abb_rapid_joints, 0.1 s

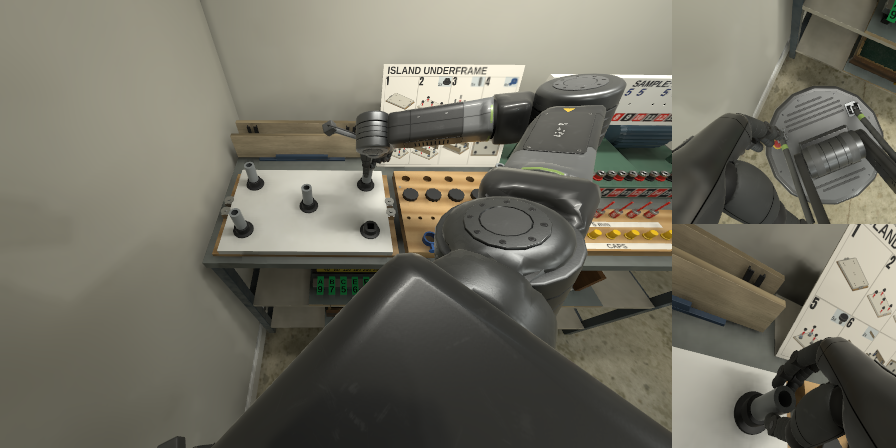R joints 70 89 -89 117 40 -80 107, 357 -518 920, 3 -2 -100, 40 -92 3, 24, tips 15 27 125, 24 67 125, 7 66 126, -10 41 56, -22 42 51. L joints -34 10 -4 140 22 -102 28, 101 145 789, -61 -35 -71, -75 -2 66, 96, tips 15 12 123, 21 -106 124, 4 -106 125, -13 -107 122, -28 -104 102. Torso joints 335. Base. Head -46 54. Camera 46 -55 1417, 40 -42 -81, -72 -69 1
T_ROB_R: MoveAbsJ [69.5,88.7,-89.0,117.5,40.5,-79.7,107.1], vmax, fine, tool0;
T_ROB_R: g_MoveTo 24.0;
T_ROB_R: Set_thumb [15.4,27.0,124.7];
T_ROB_R: Set_index [24.0,66.5,125.5];
T_ROB_R: Set_middle [6.7,65.5,125.6];
T_ROB_R: Set_ring [-10.1,41.4,56.3];
T_ROB_R: Set_little [-21.8,41.6,51.2];
T_ROB_L: MoveAbsJ [-34.5,10.0,-3.9,139.7,22.1,-102.0,28.2], vmax, fine, tool0;
T_ROB_L: g_MoveTo 96.0;
T_ROB_L: Set_thumb [15.0,12.0,123.1];
T_ROB_L: Set_index [21.1,-105.7,124.2];
T_ROB_L: Set_middle [4.0,-106.2,125.3];
T_ROB_L: Set_ring [-12.5,-106.9,121.5];
T_ROB_L: Set_little [-28.1,-104.4,102.2];
Set_torso [335.4];
Set_base [0.0,0.0,0.0];
Set_head [-46.0,54.0];

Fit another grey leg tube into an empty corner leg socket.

T_ROB_R: MoveAbsJ [71.1,90.0,-86.9,118.6,42.6,-81.7,104.7], vmax, fine, tool0;
T_ROB_R: g_MoveTo 29.1;
T_ROB_R: Set_thumb [15.4,23.0,124.7];
T_ROB_R: Set_index [24.0,70.0,125.5];
T_ROB_R: Set_middle [6.7,70.1,125.7];
T_ROB_R: Set_ring [-10.2,41.2,56.1];
T_ROB_R: Set_little [-21.5,41.6,51.1];
T_ROB_L: MoveAbsJ [-34.5,10.0,-3.8,139.7,22.2,-102.0,28.1], vmax, fine, tool0;
Set_head [-45.9,53.8];
